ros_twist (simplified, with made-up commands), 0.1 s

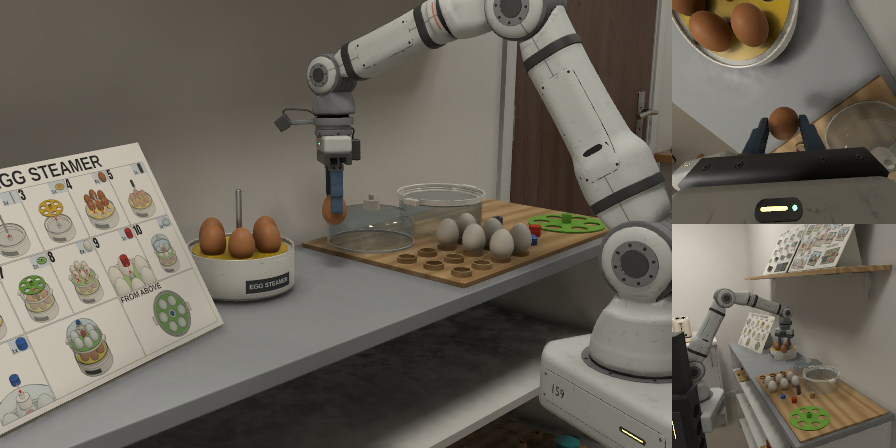R 335 -472 126, 2 9 -100, -29 -95 -9, 42. Base. Camera 998 974 477, -41 -88 -24, -91 42 0

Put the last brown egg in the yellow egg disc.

twist: {linear: {x: 0.225, y: -0.094, z: 0.027}, angular: {x: 0.00, y: 0.00, z: 0.00}}
gripper: {position: 0.038}
cmd_vel: {linear: {x: 0.000, y: 0.000}, angular: {z: 0.00}}
